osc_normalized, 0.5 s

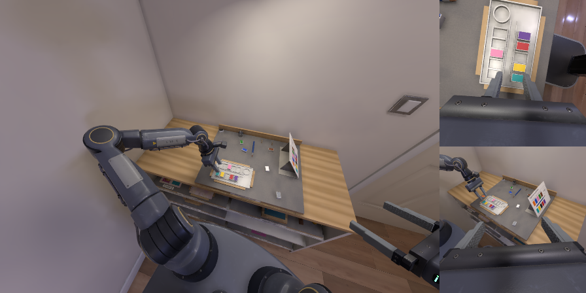R 290 -250 347, 59 64 -50, 73 -68 0, 110. L 419 222 79, 8 -37 -92, -98 -21 0, 39. Base. Camera 42 34 715, 60 28 -75, 43 -90 0

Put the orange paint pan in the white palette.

[0.000, 0.000, 0.000, 0.000, 0.000, 0.000, -1.00, 0.135, 0.363, -0.040, -0.001, -0.005, 0.202, 0.41, 0.000, 0.000, 0.000]
